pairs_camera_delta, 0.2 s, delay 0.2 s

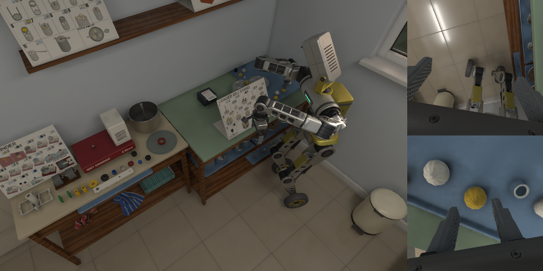R 663 -407 2006, 3 64 77, 25 -75 62, 43. L 278 -12 1293, 3 64 76, -12 -76 64, 110. Base. Camera 2154, -3 -64 -76

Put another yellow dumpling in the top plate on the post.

R: position x=+0 y=+12 z=+15 rotation rx=-0.4 ry=+0.3 rz=-0.3 | L: position x=+0 y=+0 z=+0 | base forward=+0 left=+0 turn_left=+0.0
